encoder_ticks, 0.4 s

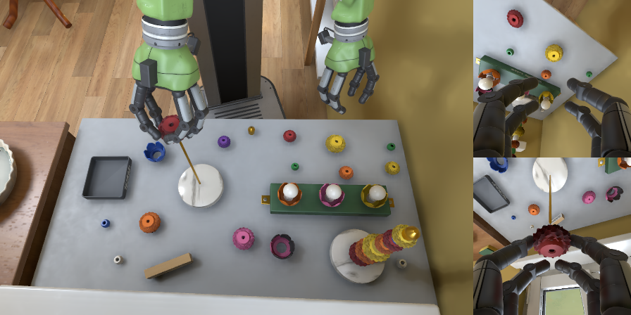R joints -8 -12 80 64 103 144 66, 556 -208 325, 37 -26 -89, 58 81 0, 41, tips 18 -28 147, 18 29 147, -18 11 142, -18 -11 142. L joints -8 -24 57 90 39 -130 -23, 494 173 191, 35 9 -93, -25 97 0, 38, tips 18 27 147, 18 -27 147, -18 -27 147, -18 27 147. Torso joints 737. Base. Camera 836 -131 753, -43 5 -90, 23 97 -5
1954,1914,2963,2774,3224,3688,2801,41,18,-28,147,18,29,147,-18,11,142,-18,-11,142,1956,1771,2702,3076,2495,565,1782,38,18,27,147,18,-27,147,-18,-27,147,-18,27,147,737,0,0,2048

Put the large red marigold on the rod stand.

1954,1896,2883,2842,3273,3628,2857,26,18,-15,143,18,10,142,-18,10,142,-18,-10,142,1956,1772,2702,3075,2495,565,1782,38,18,27,147,18,-27,147,-18,-27,147,-18,27,147,737,0,0,2048
